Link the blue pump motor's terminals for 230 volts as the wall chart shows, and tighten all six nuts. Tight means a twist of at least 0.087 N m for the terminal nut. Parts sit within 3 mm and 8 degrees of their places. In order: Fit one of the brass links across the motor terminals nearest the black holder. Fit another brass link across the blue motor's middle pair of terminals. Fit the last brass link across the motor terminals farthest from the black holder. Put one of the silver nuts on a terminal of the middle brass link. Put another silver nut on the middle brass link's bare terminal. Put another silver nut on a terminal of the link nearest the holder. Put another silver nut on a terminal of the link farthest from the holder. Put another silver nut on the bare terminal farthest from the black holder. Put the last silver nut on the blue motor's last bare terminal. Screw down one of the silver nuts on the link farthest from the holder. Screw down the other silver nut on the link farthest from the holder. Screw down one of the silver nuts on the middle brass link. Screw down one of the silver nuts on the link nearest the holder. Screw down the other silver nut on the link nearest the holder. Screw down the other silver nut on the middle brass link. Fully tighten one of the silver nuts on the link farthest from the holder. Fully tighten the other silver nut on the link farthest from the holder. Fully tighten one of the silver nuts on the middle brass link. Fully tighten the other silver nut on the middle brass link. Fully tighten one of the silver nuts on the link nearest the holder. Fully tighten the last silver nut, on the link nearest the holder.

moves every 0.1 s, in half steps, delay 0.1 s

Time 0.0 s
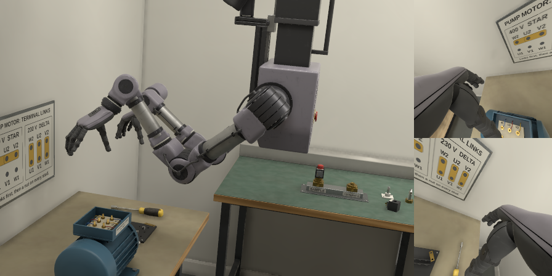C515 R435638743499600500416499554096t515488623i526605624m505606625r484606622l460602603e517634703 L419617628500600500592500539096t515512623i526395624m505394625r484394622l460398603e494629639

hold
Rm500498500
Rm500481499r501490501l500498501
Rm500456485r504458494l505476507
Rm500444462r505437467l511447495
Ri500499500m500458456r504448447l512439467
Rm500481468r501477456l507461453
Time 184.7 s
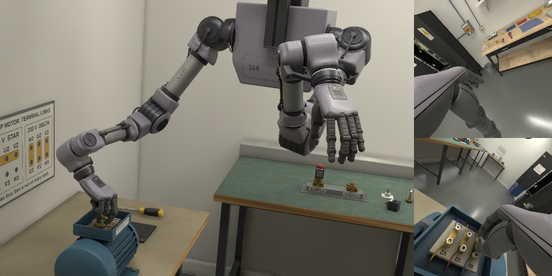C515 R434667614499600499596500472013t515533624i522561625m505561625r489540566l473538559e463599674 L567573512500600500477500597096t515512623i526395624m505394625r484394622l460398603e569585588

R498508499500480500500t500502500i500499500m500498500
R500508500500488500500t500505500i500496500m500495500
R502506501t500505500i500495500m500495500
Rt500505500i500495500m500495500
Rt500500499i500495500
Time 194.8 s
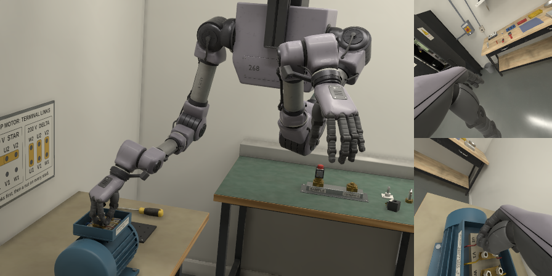C515 R435669613501600500424501435000t516542623i521549623m505558625r488543556l472540551e497611698 L568572512500600500477500597096t515512623i526395624m505394625r484394622l460398603e569585587

R496500501502594501500t499512495m500487493
R495500502502594501500t499510496i500502501m500490495
R496504505502596501500t499512495i500501500m500489495
R499506504503594499500t498508497m500489495
R499508504501592498500t500507498i500498499m500494498r500500501l500500501
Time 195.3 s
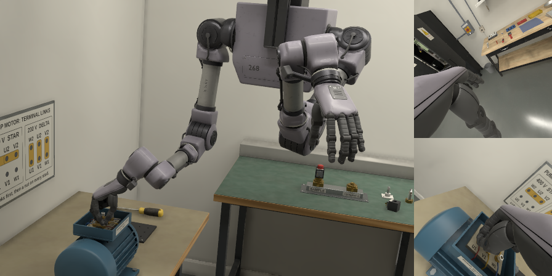C515 R435668612500600499402500518000t516545622i521551624m505557625r488543556l472540551e504613677 L567573512500600500477500597096t515512623i526395624m505394625r484394622l460398603e569585588

R499508504501592498500t502508497i500496498m500493497
R499508504503590499500t502509496
R498510506503584499500t502510496r500500501
R500508506501572498500t502505498i500498499m500495498r500499502l500499502
R502508507501556498500t502496500i500503500m500500499r500498506l500499504
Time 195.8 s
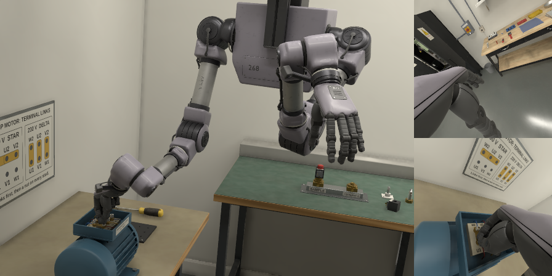C515 R434668613499600500446500584000t514545622i521552624m505556625r488543557l472540552e496609657 L567573512500600500477500597096t515512623i526395624m505394625r484394622l460398603e569585588

R502508505501540498500t501489502i501508501m500504500r500497507l500499505
R501508504499526497500t501488502i501508501m500506501r500498507l500499505
R501508503499512497500t500487503i501507501r500500504l500499504
Rt500490502i500502500
Rt500498500
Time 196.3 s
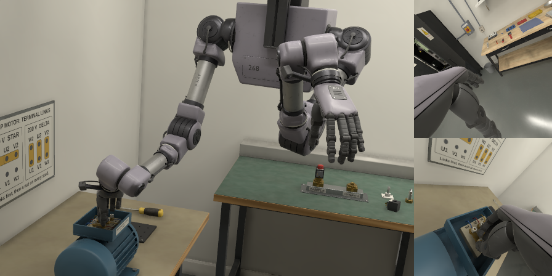C515 R433668613499600500477500597011t515534624i522561625m505558624r489540565l473538558e490605650 L567573512500600500477500597096t515512623i526395624m505394625r484394622l460398603e569585587

R503506503499500497500t500501500m500503502
Rt500503500m500504502
hold
R503502503499494497500m500505502
R503496503499488497500
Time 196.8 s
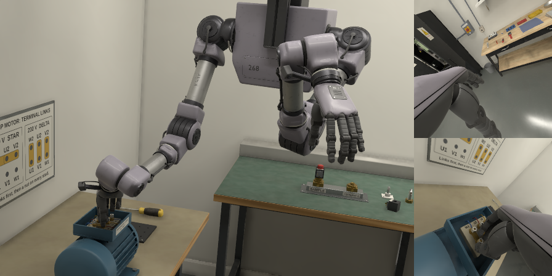C515 R434668613499600500478500597013t515532625i522561625m505559625r489540566l473538559e490605650 L567573512500600500477500597096t515512623i526395624m505394625r484394622l460398603e569585587

R503492503500476500500
R502492501500464500500m500504501
R503496499498450499500
R502496501498436499500
R504500501500420500500m500498499
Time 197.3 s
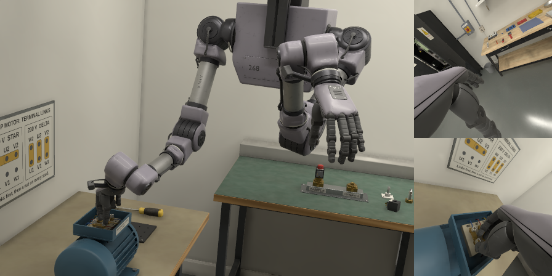C515 R434667613500600500452500588015t515533625i522561625m505564626r489540566l473538559e495608656 L567572512500600500477500597096t515512623i526395624m505394625r484394622l460398603e569585587

R504502501500410500500m500497499
R501502503500402500500
R499500504499402502500
R499500502497400501500
R501500503498402499500
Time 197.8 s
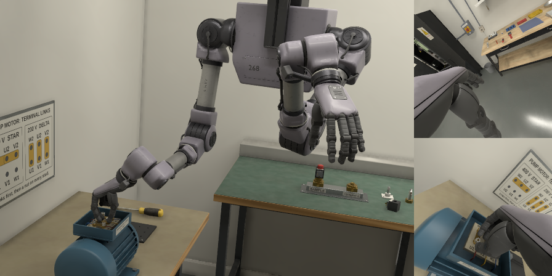C515 R435667614500600501403500523014t515533625i522561625m505561625r489540566l473538559e504613676 L568573512500600500477500597096t515512623i526395624m505394625r484394622l460398603e569585587

R499500502498400499500
R497500501498400499500
R497498501498402499500
R497498501498400499500
R497500501499402497500
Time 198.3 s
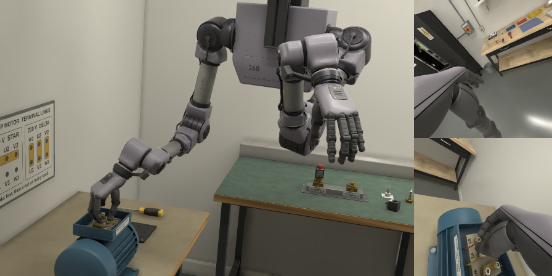C515 R435667614499600501424500435014t515533625i522561625m505561625r489540566l473538559e497611699 L568573512500600500477500597096t515512623i526395624m505394625r484394622l460398603e569585587

R496500501499400497500
R496498501497402497500
R496498501499402497500
R496498499499400497500
R499498497499400496500
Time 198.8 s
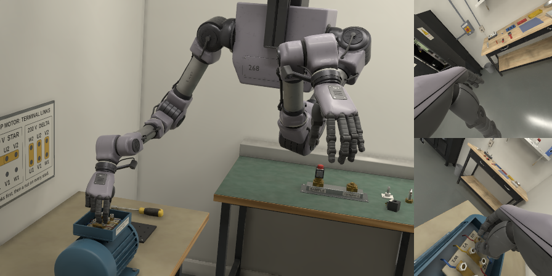C515 R434667615498600501504501400013t515533625i522561625m505561625r489540566l473538559e473602706 L567573512500600500477500597096t515512623i526395624m505394625r484394622l460398603e569585587

R499498497499410496500
R499498497499424496500
R501502498501440498500
R501506498501454498500
R500510500501468498500
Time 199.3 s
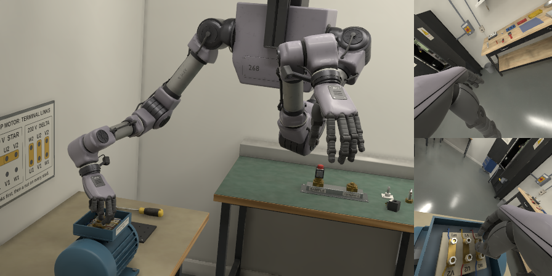C515 R434667614499600499573500431013t515533625i522561625m505561625r489540566l473538559e463599690 L567573512500600500477500597096t515512623i526395624m505394625r484394622l460398603e569585588

R500510500503480499500t500502500m500498500
R500508500503490499500t500505500i500496500m500495500
R501506498500496500500t500505500m500495500
Rt500505500i500496500m500495500
Rt500505500i500496500m500499500
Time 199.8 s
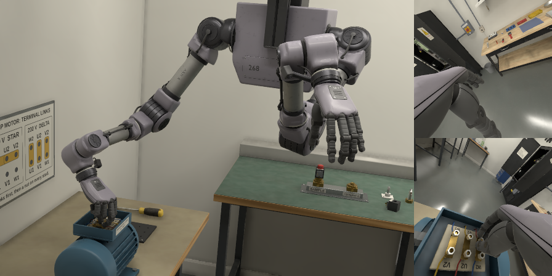C515 R434669614500600500584500445007t515536625i521558625m505558626r489540566l473538559e463600682 L567573512500600500477500597096t515512623i526395624m505394625r484394622l460398603e569585587

R502502501501502498500t500500499i500496500
R501502503501504498500t500507497i500498499m500496498
R501502503500510500500t501515494i500495497m500492496r500500497l500500497
R501502503500518500500t502522492i499493497m500489495
R502502501500532500500t502518494i500494498m500491496r500500497
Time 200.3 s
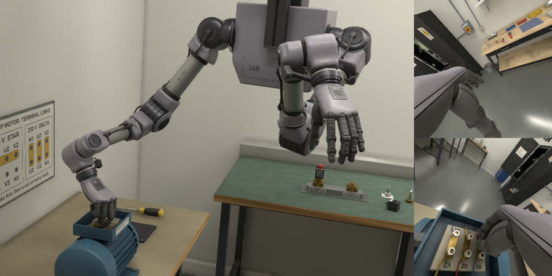C515 R434669614500600500582500443003t515538624i521556625m505556625r489540565l473538559e463600684 L567573512500600500477500597096t515512623i526395624m505394625r484394622l460398603e569585587

R504500501500546500500t503518493i500494498r500500497l500500498
R504500501500564500500t503518493i499492497m500491496l500500498
R504502501500578500500m500490495r500500497l500500498
R506502502500588500500r500501497l500500498
R504502501500592500500
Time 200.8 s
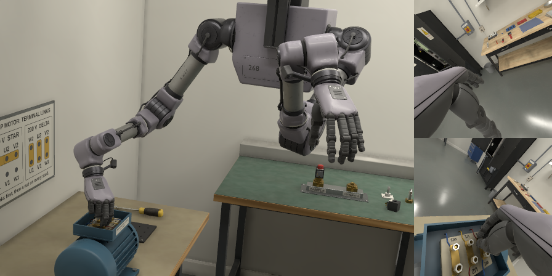C515 R434669614500600500546501411000t515540624i521556625m505555625r489540561l473538555e466600697 L567573512500600500477500597096t515512623i526395624m505394625r484394622l460398603e569585587

R504502499498594499500m500491496r500501497l500501498
R504502499498592499500
R504502499500594500500
R503502499499592502500r500501499l500501498
R503502499499592502500
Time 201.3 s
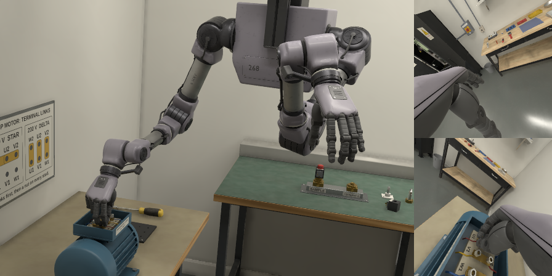C515 R435669614501600500463500407000t515540624i521556625m505556625r488542557l473539552e485607704 L567573512500600500477500597096t515512623i526395624m505394625r484394622l460398603e569585587

R501502496502592501500
R501502496502594501500
R499502497500594500500
R499502497500594500500
R498502499500594500500
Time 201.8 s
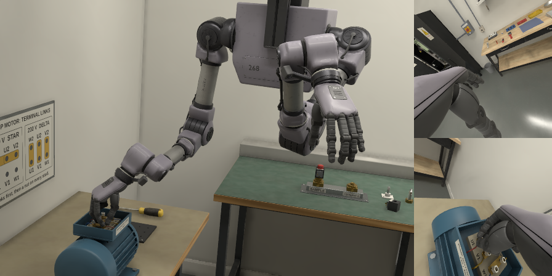C515 R435669613500600500405500467000t515540624i521555625m505555626r488543556l472540551e502613690 L568573512500600500477500597096t515512623i526395624m505394625r484394622l460398603e569585588

R496504501501596498500
R497508501501596498500i500497499m500489494l500501500
R497506501501596498500m500488493
R497506503500594500500
R497506503502588501500
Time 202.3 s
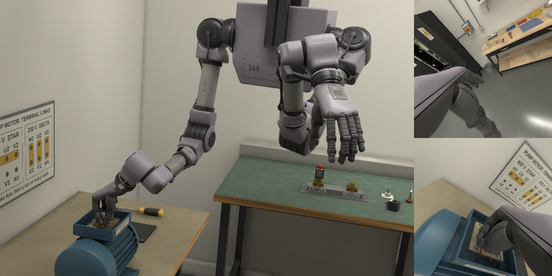C515 R434669612500600499414500551000t516541624i521553624m505557626r488543556l472540551e502612668 L567573512500600500477500597096t515512623i526395624m505394625r484394622l460398603e569585588

R496504505503584499500t501514495i500498499m500490495
R498504506501570498500t500505498i500499499m500496498
R500504506500554500500t500499500i500501500m500501500
R500504506503540499500
R502504505503526499500i500502501m500501500
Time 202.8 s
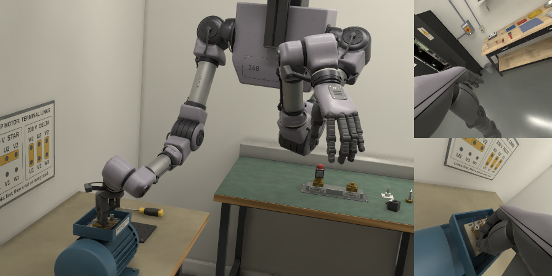C515 R433669613499600499466501594001t515539624i521552623m505557626r488543556l472540551e492607652 L567573512500600500477500597096t515512623i526395624m505394625r484394622l460398603e569585588

R505504504501514498500t500500499m500502500
Rt500498499i500504500m500504500
R505506504t500497499i500504500m500506500
Rt500497500m500507501
Ri500501500m500507501
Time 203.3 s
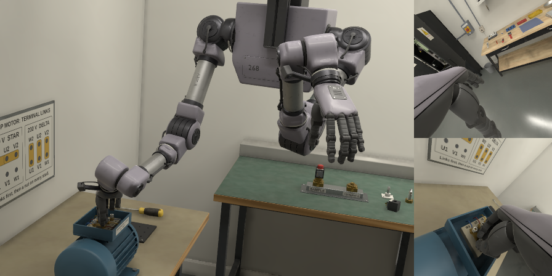C515 R433669613500600500477500597006t516537623i521556624m505558625r488543556l472540551e489605650 L567573512500600500477500597096t515512623i526395624m505394625r484394622l460398603e569585587

Ri500499500m500508502
R505506504500500500500
Rt500501500m500508503
Rm500508503
Rm500509504
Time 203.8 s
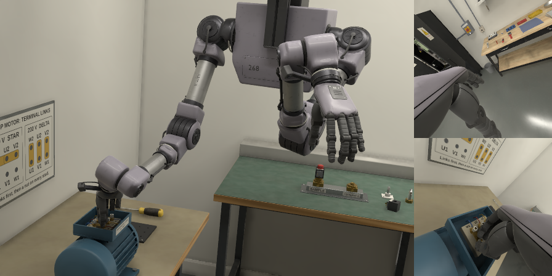C515 R433669613500600500477500597008t516535624i521557624m505560624r488543556l472540551e490605650 L567572512500600500477500597096t515512623i526395624m505394625r484394622l460398603e569585587

R504500508500496500500
R505496508500490500500m500509504
R505494508501478498500m500508503
R506492507501468498500m500508503
R505494504500454500500m500507502
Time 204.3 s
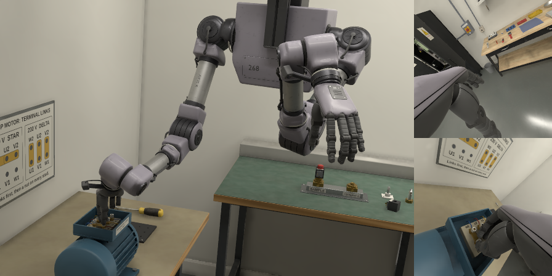C515 R434667613500600500466500594010t516535624i521556624m505564627r488543556l472540551e491606652 L567572512500600500477500597096t515512623i526395624m505394625r484394622l460398603e569585587

R505496504500440500500
R503500503500428500500m500503500
R502500501500416500500m500500499
R502500501500410500500t500498501i500502501m500494498r500499504l500498503
R501500503499406502500i500503501m500493498r500499505l500499504
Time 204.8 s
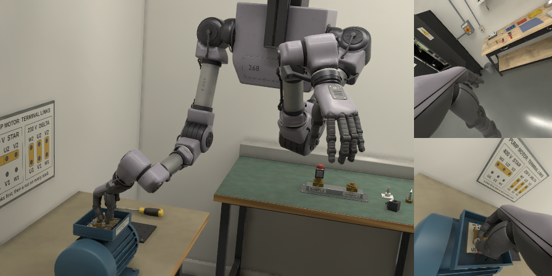C515 R435666614501600500417500555012t516535624i521557624m505568627r488543556l472540551e501611665 L567573512500600500477500597096t515512623i526395624m505394625r484394622l460398603e569585587

R501500503497406501500t499498500i500503501m500494498r500499505l500499504
R501500503498406499500i500503501r500499505l500499505
R499498502498410499500r500499505
R497498501497410501500i500501500r500499504l500499504
R497500501497416501500
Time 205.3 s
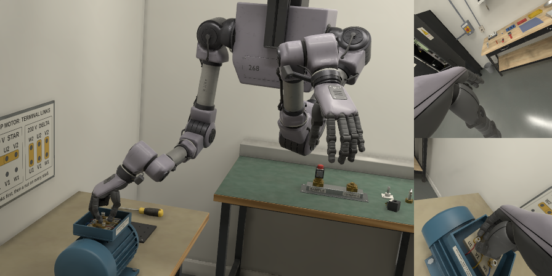C515 R435667614501600501404501473013t515533624i522561626m505561625r489540565l473538558e503613687 L568573512500600500477500597096t515512623i526395624m505394625r484394622l460398603e569585587

R500500500498428499500
R501502498498444499500
R499506497498454499500
R498510499500466500500
R498510499500478500500i500499500m500499500
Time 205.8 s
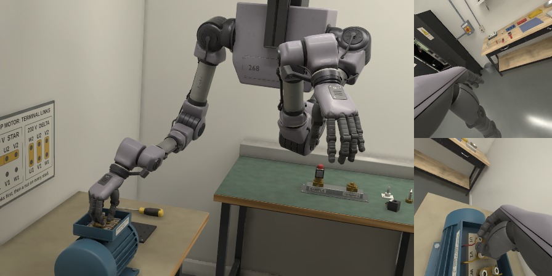C515 R435668614500600500434500425013t515533624i522561625m505561625r489540566l473538559e494610701 L568573512500600500477500597096t515512623i526395624m505394625r484394622l460398603e569585587

R500510500498488499500t500503500i500496500m500496500
R502508501t500504500i500495500m500495500
R500504500500500500500i500497500m500495500
Rt500503500i500501499m500495500
R501502503t500503500m500495500
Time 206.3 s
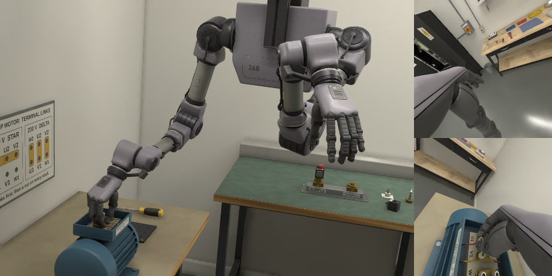C515 R435669614500600500440500420006t515536624i521558626m505556625r489540566l473538559e492609702 L567573512500600500477500597096t515512623i526395624m505394625r484394622l460398603e569585587

R501502503500502500500t500502499i500497499m500499499
R501502503500508500500t501509497i499493499m500497498r500500498l500500498
R504502501500514500500t502516494i499489498m500493496r500500497
R502502501500526500500t502517493i499489496m500491495l500500497
R502502501501540498500i499488496r500500497
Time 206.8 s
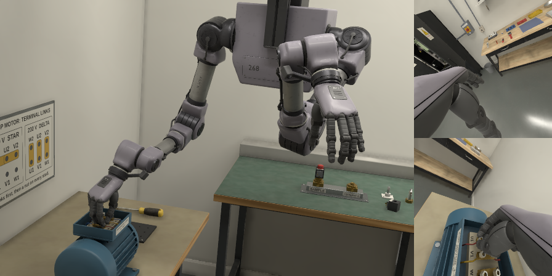C515 R435669614500600500434499425002t515539623i521558626m505555625r489540564l473538558e493610701 L567573512500600500477500597096t515512623i526395624m505394625r484394622l460398603e569585587

R503502499501554498500m500492496r500500497l500500498
R503500499502566501500l500500498
R501500498502574501500i499488495r500500497l500500498
R501502498500576500500
R498502499500578500500t500514495i499487495r500501497l500501498
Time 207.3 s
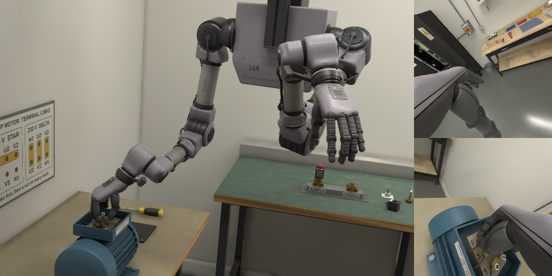C515 R435669614500600500404500473000t516541623i521557626m505552624r489540559l473538555e502613690 L568573512500600500477500597096t515512623i526395624m505394625r484394622l460398603e569585588

R498502499500580500500
R498502499500576500500
R497502501500572500500t500513495i499490496m500496498r500501499l500500498
R497502501500562500500t500506498i500496499m500498499l500500499
R497502501501550498500t500501500i500501500m500501500r500500501l500500501
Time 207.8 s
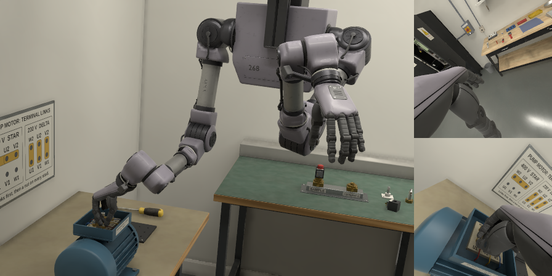C515 R435669613499600500409500541000t516539623i521556625m505552624r488542557l473539552e504613672 L568572512500600500477500597096t515512623i526395624m505394625r484394622l460398603e569585588

R497502503501534498500t500500499r500499501
R499502504500522500500i500502500m500501500
R501502504500512500500t501500499
Rt501500500i500503500m500503500
Rt500499500i500504500m500503500
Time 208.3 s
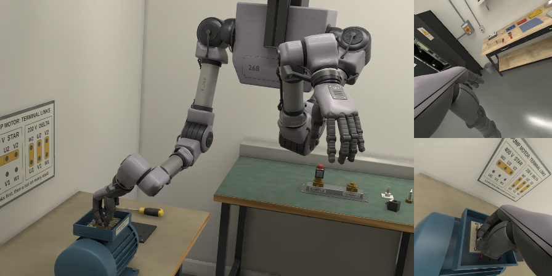C515 R434669613500600499422500562005t516536623i521558625m505554624r488541558l473539553e501611665 L567573512500600500477500597096t515512623i526395624m505394625r484394622l460398603e569585588

Ri500504501
Ri500504501
Ri500504501
hold
Ri500504501
Ri500505501
hold
R500498500
R498494499
R498490499t500501500
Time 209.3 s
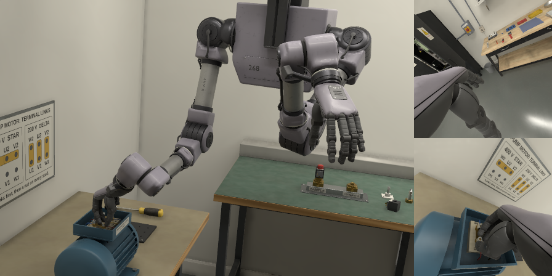C515 R435669614500600500421500562009t516535623i522562625m505556624r488541558l473539553e501612665 L568573512500600500477500597096t515512623i526395624m505394625r484394622l460398603e569585587

R498488499
R500490500
R500492500i500499500
R500494500t500499500i500498500m500502500r500500502l500499502
Rt499498501i500497500m500503501r500499505l500499504
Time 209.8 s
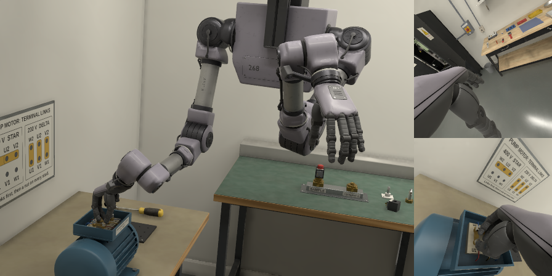C515 R434667614500600500421500562009t516536623i522564626m505557624r488541558l473539554e501612665 L567573512500600500477500597096t515512623i526395624m505394625r484394622l460398603e569585587

R500500500t499497501m500503501r500499506l500499504
Rm500503501r500499505l500500503
Rr500500504l500500502
hold
Rl500500501
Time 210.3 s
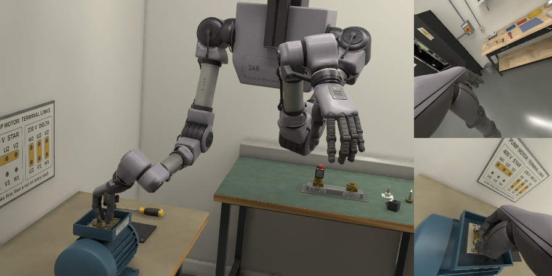C515 R434666614500600500421500562013t515533624i522561626m505561625r489540565l473538558e501612665 L567573512500600500477500597096t515512623i526395624m505394625r484394622l460398603e569585587

R498500499
hold
hold
hold
R493498502500494500500
R486496503500486500500
